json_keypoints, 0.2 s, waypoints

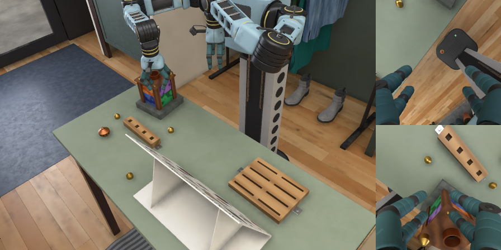R 455 -65 189, -1 -1 -100, 71 -71 0, 34, tips 18 -25 132, 19 26 131, -19 25 131, -19 -25 131. L 252 54 251, 0 0 -100, -78 -63 0, 79, tips 19 48 131, 19 -48 131, -19 -48 131, -19 48 131. Base. Camera 988 817 895, -44 -59 -67, -75 66 -10
{"right": {"points": [457.0, -64.2, 309.4, 436.2, -46.3, 189.5, 474.6, -84.6, 189.4], "thumb": [18.5, -24.8, 131.5], "index": [18.6, 25.5, 131.3], "middle": [-18.6, 25.0, 131.3], "ring": [-18.6, -24.9, 131.2]}, "left": {"points": [252.7, 53.8, 371.0, 213.6, 22.9, 251.0, 291.2, 85.1, 250.9], "thumb": [19.0, 47.7, 130.8], "index": [18.6, -47.9, 131.3], "middle": [-18.6, -48.0, 131.1], "ring": [-18.6, 48.0, 130.9]}, "base": [0.0, 0.0, 0.000]}

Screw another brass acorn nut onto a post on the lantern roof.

{"right": {"points": [471.4, -17.3, 241.9, 446.1, -7.1, 121.9, 496.2, -27.3, 121.8], "index": [18.6, 25.5, 131.4], "middle": [-18.6, 25.5, 131.2], "ring": [-18.6, -25.2, 131.2]}, "left": {"points": [252.9, 53.7, 370.9, 213.5, 22.9, 251.0, 291.3, 85.2, 250.8], "thumb": [18.9, 48.0, 130.8], "index": [18.6, -47.6, 131.0], "middle": [-18.6, -48.6, 130.9], "ring": [-18.6, 48.6, 130.6]}}
